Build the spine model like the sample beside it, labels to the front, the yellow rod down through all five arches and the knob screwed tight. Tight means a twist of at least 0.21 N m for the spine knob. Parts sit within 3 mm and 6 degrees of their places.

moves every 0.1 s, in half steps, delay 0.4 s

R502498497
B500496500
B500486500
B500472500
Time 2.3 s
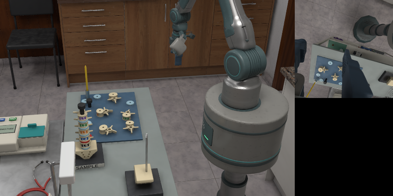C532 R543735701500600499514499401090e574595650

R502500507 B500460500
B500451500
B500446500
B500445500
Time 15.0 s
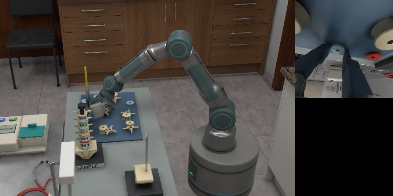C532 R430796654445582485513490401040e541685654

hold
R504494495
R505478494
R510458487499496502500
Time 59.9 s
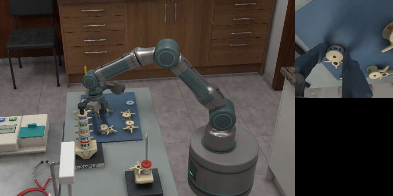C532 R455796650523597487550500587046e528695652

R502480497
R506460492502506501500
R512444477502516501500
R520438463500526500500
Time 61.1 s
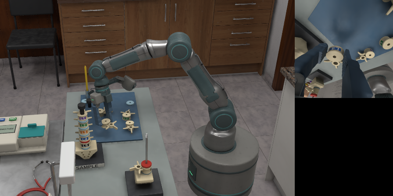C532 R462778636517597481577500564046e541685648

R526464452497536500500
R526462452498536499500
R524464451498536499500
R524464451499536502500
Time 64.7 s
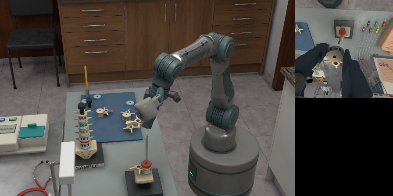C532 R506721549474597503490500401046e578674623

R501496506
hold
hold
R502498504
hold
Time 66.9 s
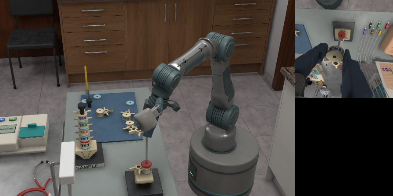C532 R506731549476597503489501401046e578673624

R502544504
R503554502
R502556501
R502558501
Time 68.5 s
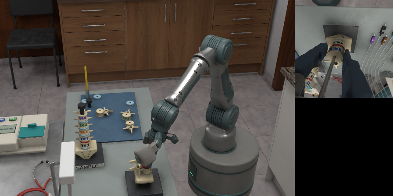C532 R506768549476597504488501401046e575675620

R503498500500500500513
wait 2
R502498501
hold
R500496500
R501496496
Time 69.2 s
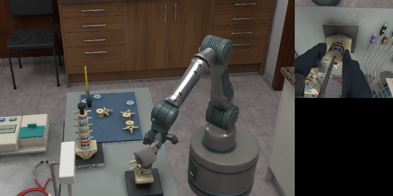C532 R506768549476597504488501401057e575675620

hold
hold
hold
hold
R506480502
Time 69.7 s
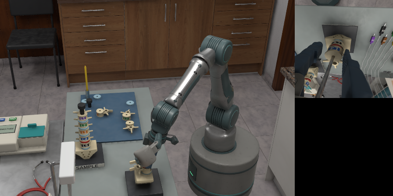C532 R506768548476597504488501401059e575675619

R512456501
R520428500
R524410498
R527398500
R527394500
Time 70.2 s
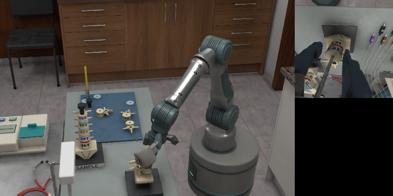C532 R506767548476597504488501401059e575675619

R528390499
R525396504500500500494
R505426534499502502500
R482460567499504504500
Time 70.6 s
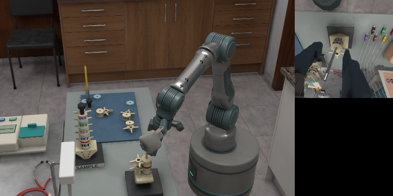C532 R511749547476597504489501401059e579673623

R466494589499504504500
R456518595498504506500
R454530595500504507500
R454530595501504506500
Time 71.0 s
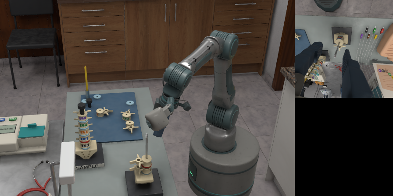C532 R515728549476597503488500401053e582672627

R455530596501504506500
R454530598500504507500
R454528598500504507500
R452528597501504506500
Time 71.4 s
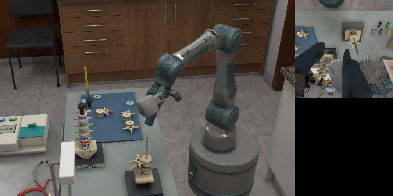C532 R506731569472596503485498401053e588670638

R452530597502504507500
R454530595501504508500
R455530596500504507500
R452530597501504506500
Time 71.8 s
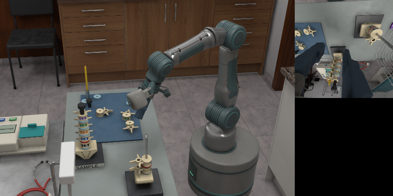C532 R496738590468595502483497402053e592669645

R452530597502504507500
R454530595502506507500
R454530595500506507500
R452530597500504507500
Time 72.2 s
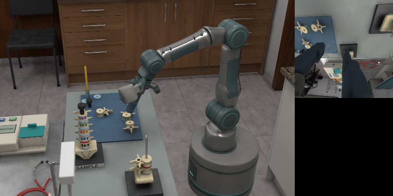C532 R485745610464593502480495402053e595669646

R452530597502504507500
R454530595502504507500
R452530594502504507500
R452530597501506506500
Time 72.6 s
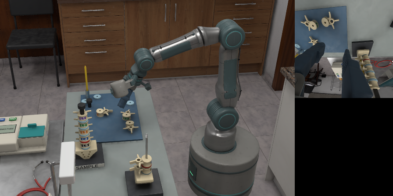C532 R475752631461592503477494403053e591669646

R451530596500506507500
R451530596501504508500
R454530595502504507500
R454528595502506507500
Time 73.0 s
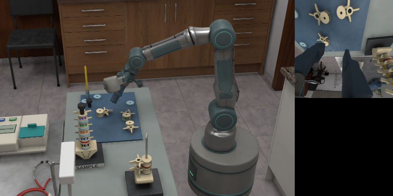C532 R465759652457590504475493403053e583670647

R452530594501506506500
R451530596501504506500
R451530596502504507500
R454530595501506508500
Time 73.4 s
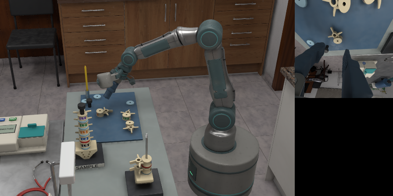C532 R454766673453588505473491404053e571672652

R456532592501506508500
R457534588
R462536571502504504500
R472538554501504506500
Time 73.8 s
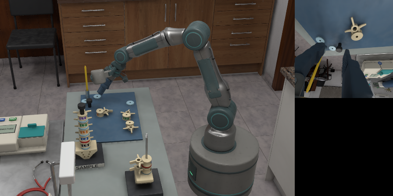C532 R444773694450586507470490405053e558677660

R484538531
R494536515
R498520506
hold
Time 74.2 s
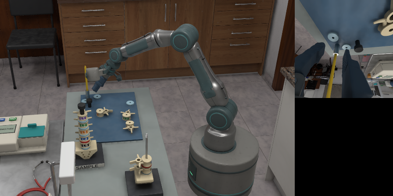C532 R434781713447585508467489406053e547685670

hold
hold
hold
hold
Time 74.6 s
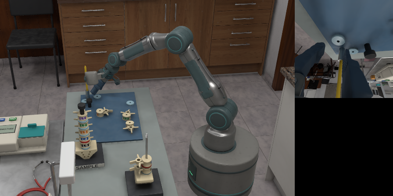C532 R432788718446584509467488406053e542689674

R501498496
R502496494
R504496495
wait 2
R504520498
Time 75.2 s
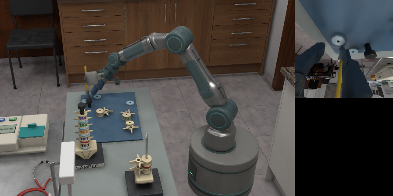C532 R432788718446583509466488407053e542688674

R507538498
R506536499
R503522500
R504510498
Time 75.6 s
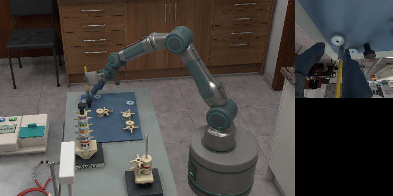C532 R432788718446583509466489406053e542688674

hold
R502502497500500500483
hold
hold
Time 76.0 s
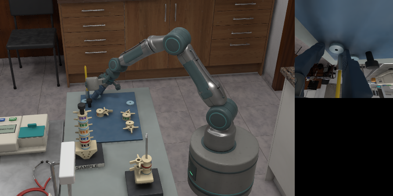C532 R432796718446583509466489406053e540690675

hold
hold
hold
R500500497497500500490
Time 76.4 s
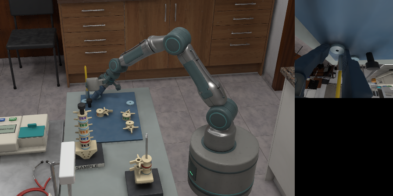C532 R433796718446583510466490406041e540690675

hold
hold
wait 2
R502482494
R505464486500498500500
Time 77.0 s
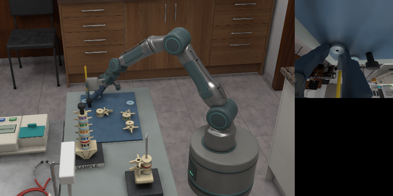C532 R433796718446583510466489407040e540690675

R516446469500494500500
R526440449500490500500
R534444428500486500500
R538454413500482500500
R542458407498482499500
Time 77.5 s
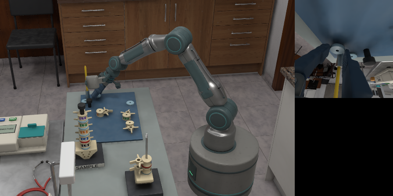C532 R433791716446583509467489406040e541689674

R544460405498482499500
R544460405500482500500
R542462404500480500500
R542462404498480499500
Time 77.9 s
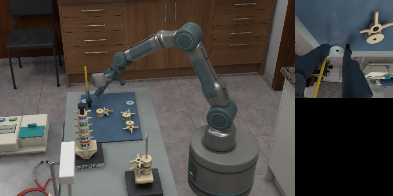C532 R440780700445583503478489403040e552681666

R544460405498482499500
R544460405498482499500
R544460405498480499500
R544460405498480499500
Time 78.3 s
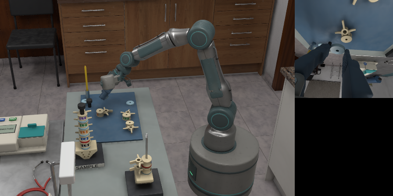C532 R449772679445583496491489401040e564675657

R544460405498482499500
R542460407498482499500
R544462405498480499500
R544462405497480500500
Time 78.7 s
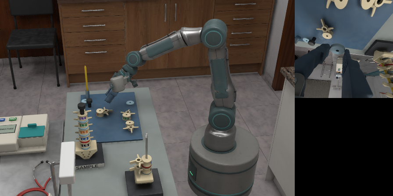C532 R458764659446583488505489401040e577671650

R544460405497480500500
R542460407498482499500
R542460407500482500500
R544460405500480500500
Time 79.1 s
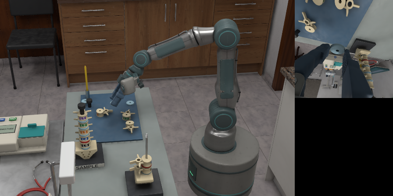C532 R467756638448584481519489402040e589670647

R544458405498480499500
R542460404497480500500
R544460405497480500500
R545460406498482499500
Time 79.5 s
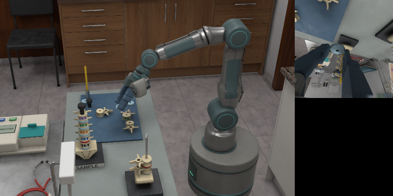C532 R477748618451583475531490406040e598669647

R542458407498482499500
R544460405498480499500
R544460405498480499500
R544458405497480500500
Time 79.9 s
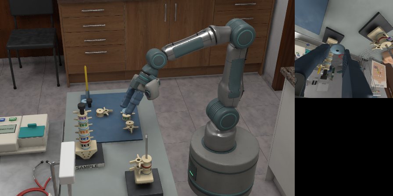C532 R486740597455583468545490411040e603670649

R542460407496480499500
R542460407498482499500
R543462410498482499500
R539470422498484499500
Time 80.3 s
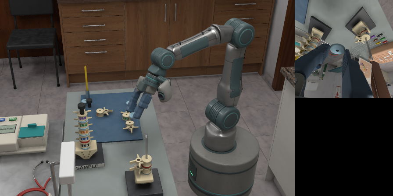C532 R495732577460584462556490418040e602670651

R531482438497486500500
R518500459497490500500
R511512478
R506510492498498499500
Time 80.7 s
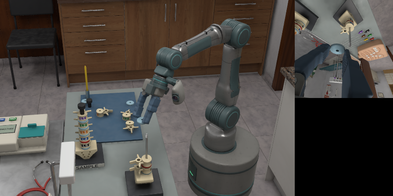C532 R504724557466584457567489426040e598669649

hold
hold
hold
hold
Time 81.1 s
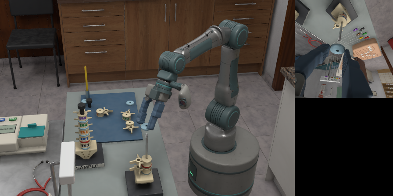C532 R507725549469583455571489430040e595669646

hold
R502498504
R501498506
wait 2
R503496502
R503498502
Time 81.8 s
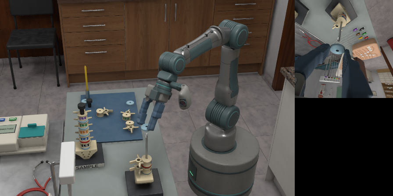C532 R507725549469583454571488430040e595669646

R503510502
R502524501
R502526501
R503518502
R503508502
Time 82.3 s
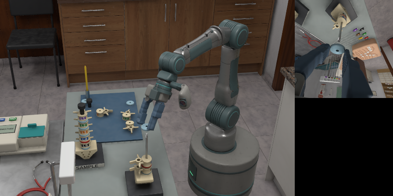C532 R507725550469583454571488430040e595669647

hold
hold
hold
R500504503
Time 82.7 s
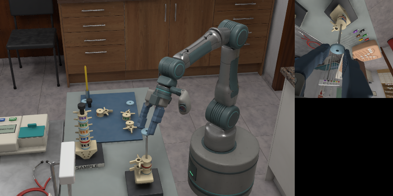C532 R508730550469583454571488430040e595669646

R500510503
R500514503
R502518501
R502532501
R503546502
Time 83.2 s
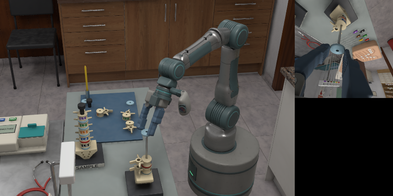C532 R507732550469583454571488430040e595669646

R500554503
R500558503
R502560501
R502558501
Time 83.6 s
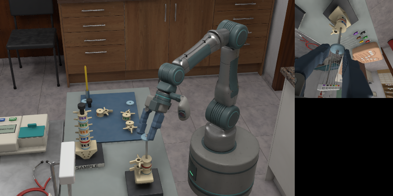C532 R507738549469583454571488430040e594669646

R502552501
R500546503
R500534503
R502518501
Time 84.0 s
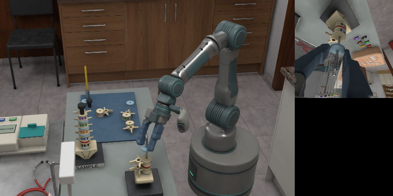C532 R507751550469583454571488430040e592669644

R502506501
R502500501
hold
hold
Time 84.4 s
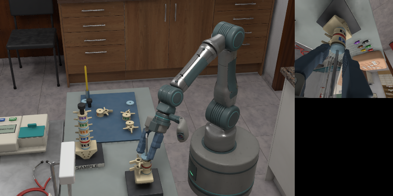C532 R507761550469583454571488430040e590670642

R502498501500500500513
hold
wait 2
R503496502
R506496499
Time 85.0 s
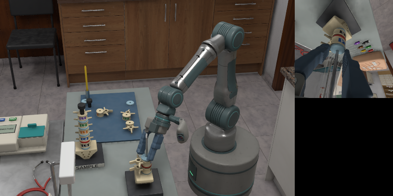C532 R507761550469583455571489430041e590670641

hold
R504498501
hold
hold
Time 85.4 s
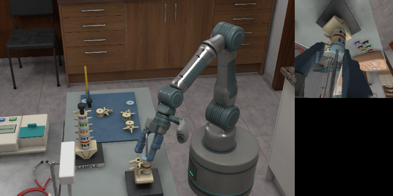C532 R508761550469583455571488430054e589670641

hold
R510482510
R518464519
R532440531
R540424540
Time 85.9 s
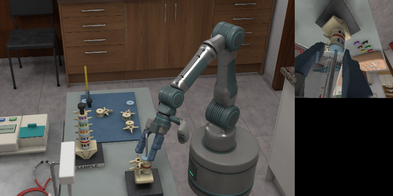C532 R508761549469583455571488430054e590670641

R545414546
R547412548500500500503
R540416553500506500500
R528426559501514498500
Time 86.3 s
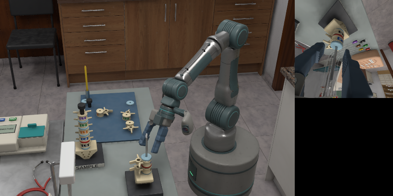C532 R513752554469583454571488430054e595669647

R504458558503524500500
R479490554503532500500
R466508552503538500500
R462512551503538500500
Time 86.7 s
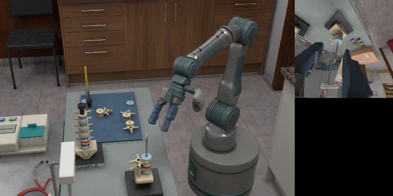C532 R522734565467583455569488428057e608671660

R464512551501538498500
R464514551501538498500
R466514549503538500500
R466514549503538500500
